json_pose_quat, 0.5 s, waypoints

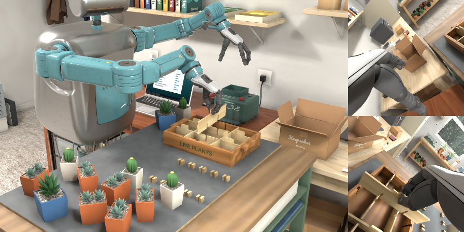R 535 86 154, 9 4 -100, 99 -11 9, 0, tips 15 38 124, 22 52 126, 4 54 125. L 468 400 264, 0 0 -100, -100 0 0, 96, tips 15 12 123, 21 -106 124, 4 -106 125. Base. Camera 1147 -1203 695, -48 79 -37, 85 52 1
{"right": {"position": [0.535, 0.086, 0.154], "rotation": [0.015, 0.742, 0.668, 0.047], "gripper": 0.000, "thumb": [0.015, 0.038, 0.124], "index": [0.022, 0.052, 0.126], "middle": [0.004, 0.054, 0.125]}, "left": {"position": [0.468, 0.400, 0.264], "rotation": [0.002, -0.706, 0.708, 0.000], "gripper": 0.096, "thumb": [0.015, 0.012, 0.123], "index": [0.021, -0.106, 0.124], "middle": [0.004, -0.106, 0.125]}, "base": [0.000, 0.000, 0.000]}

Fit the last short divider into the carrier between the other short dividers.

{"right": {"position": [0.535, 0.086, 0.131], "rotation": [0.015, 0.757, 0.651, 0.057], "thumb": [0.016, 0.048, 0.121], "index": [0.021, 0.046, 0.123], "middle": [0.005, 0.051, 0.124]}}
